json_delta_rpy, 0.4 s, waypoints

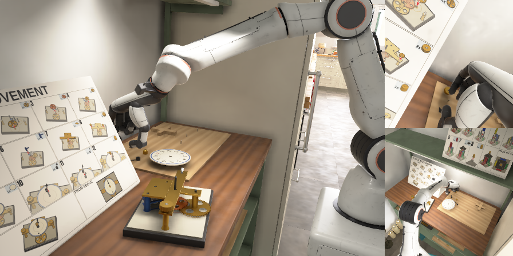R 731 208 56, 5 0 -100, 99 -11 5, 17, tips 24 39 155, 24 94 156, 9 62 105, -14 57 94, -31 56 84. Camera 184 930 390, 40 -87 -29, -90 -44 7

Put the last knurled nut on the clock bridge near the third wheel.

{"arm": {"position": {"x": 54.6, "y": -18.5, "z": -14.9}, "rotation": {"roll": -0.2, "pitch": -1.2, "yaw": -2.6}, "thumb": {"thumb_x": 0.1, "thumb_y": -0.1, "thumb_z": 0.0}, "index": {"index_x": 0.2, "index_y": 0.0, "index_z": -0.1}, "middle": {"middle_x": 0.0, "middle_y": 0.0, "middle_z": 0.1}, "ring": {"ring_x": -0.1, "ring_y": 0.2, "ring_z": -0.6}, "little": {"little_x": 0.1, "little_y": 0.4, "little_z": -0.4}}}
